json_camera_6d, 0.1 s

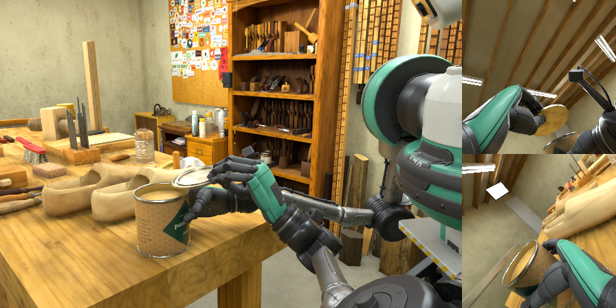R -130 115 708, -66 28 -70, -75 -16 64, 96, tips 15 -17 121, 21 112 121, 4 112 123, -12 111 119, -28 109 99. L -22 41 654, -92 -9 38, 0 97 24, 0, tips 16 -40 123, 22 -54 126, 5 -53 125, -12 -52 122, -28 -51 109. Camera 355, 0 -97 -24
{"right": {"position": [-0.130, 0.115, 0.708], "rotation": [-0.072, -0.946, -0.315, -0.748, -0.158, 0.645], "gripper": 0.096, "thumb": [0.015, -0.017, 0.121], "index": [0.021, 0.112, 0.121], "middle": [0.004, 0.112, 0.123], "ring": [-0.012, 0.111, 0.119], "little": [-0.028, 0.109, 0.099]}, "left": {"position": [-0.022, 0.041, 0.654], "rotation": [0.395, -0.216, 0.893, 0.000, 0.972, 0.235], "gripper": 0.000, "thumb": [0.016, -0.040, 0.123], "index": [0.022, -0.054, 0.126], "middle": [0.005, -0.053, 0.125], "ring": [-0.012, -0.052, 0.122], "little": [-0.028, -0.051, 0.109]}}

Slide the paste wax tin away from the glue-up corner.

{"right": {"position": [-0.130, 0.115, 0.708], "rotation": [-0.072, -0.946, -0.315, -0.748, -0.158, 0.645], "gripper": 0.086, "thumb": [0.015, -0.005, 0.125], "index": [0.021, 0.101, 0.126], "middle": [0.004, 0.099, 0.126], "ring": [-0.012, 0.100, 0.121], "little": [-0.028, 0.099, 0.105]}, "left": {"position": [-0.022, 0.041, 0.654], "rotation": [0.395, -0.216, 0.893, 0.000, 0.972, 0.236], "gripper": 0.000, "thumb": [0.015, -0.073, 0.106], "index": [0.019, -0.029, 0.112], "middle": [0.005, -0.042, 0.119], "ring": [-0.012, -0.049, 0.120], "little": [-0.028, -0.051, 0.109]}}
